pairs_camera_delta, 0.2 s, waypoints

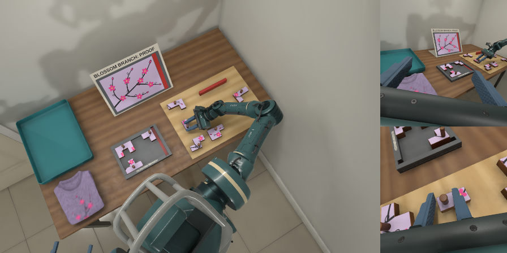R -12 -3 1390, -75 41 52, -28 -91 31, 31. L -422 435 973, 9 -91 41, 99 13 7, 110. Base. Camera 1349, 0 -34 -94

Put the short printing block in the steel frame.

R: position x=+1 y=+0 z=+0 rotation rx=+0.2 ry=+0.2 rz=-0.5 grip=-31 | L: position x=+0 y=+0 z=+0 | base forward=+0 left=+0 turn_left=+0.0
